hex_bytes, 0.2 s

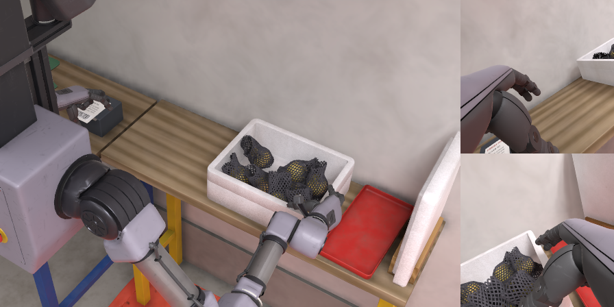R 251 1218 1129, -30 52 80, 92 -5 38, 96, tips 15 -12 123, 26 105 125, 5 106 125, -11 40 66, -27 38 59. L -339 1183 1384, 46 88 12, -64 42 -64, 82, tips 15 2 124, 25 -95 126, 5 -95 125, -11 -40 66, -27 -38 59. Base. Camera 1376, 2 69 73, 100 -3 0

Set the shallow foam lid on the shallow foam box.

70E8196D872299285D000800800800800800800800800800800800800800800800800800800800800800261800800800800800800800800800800800800800800800800800800
